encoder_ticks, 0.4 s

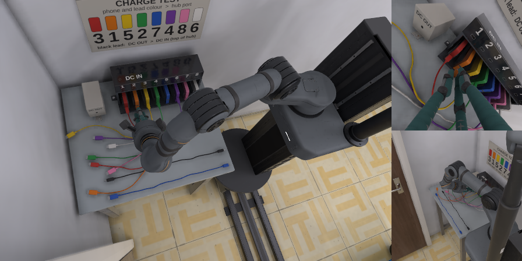R joints 15 -31 72 84 -82 76 -138, 610 -169 65, 1 -82 -58, 2 -58 82, 15. Torso joints 790. Base. Camera 678 267 960, -27 -32 -91, -94 30 17
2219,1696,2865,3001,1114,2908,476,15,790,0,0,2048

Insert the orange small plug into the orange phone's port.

2223,1692,2863,3008,1109,2905,485,0,790,0,0,2048
